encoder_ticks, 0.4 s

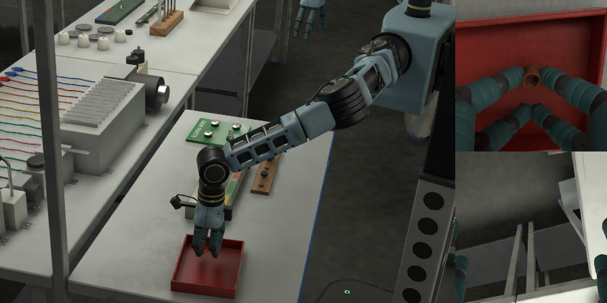R joints 112 55 -94 111 -73 98 147, 426 -204 285, 0 0 -100, 0 100 0, 112, tips 19 -66 131, 19 66 131, -19 66 131, -19 -66 131. L joints 66 97 -98 66 -73 63 -110, 273 693 34, 0 0 -100, 27 -96 0, 10, tips 18 13 130, 19 -13 130, -19 -6 131, -19 6 131. Torso joints 750. Base. Camera -331 1830 981, 40 -79 -47, -88 -48 6
3320,2670,979,3314,1215,3165,3725,112,19,-66,131,19,66,131,-19,66,131,-19,-66,131,2802,3151,933,2796,1219,2762,795,10,18,13,130,19,-13,130,-19,-6,131,-19,6,131,750,0,0,2048

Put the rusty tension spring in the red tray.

3320,2670,979,3314,1215,3165,3725,112,19,-66,131,19,66,131,-19,66,131,-19,-66,131,2790,3135,916,2780,1238,2738,787,0,18,8,129,19,-5,127,-19,3,126,-19,-3,126,750,0,0,2048
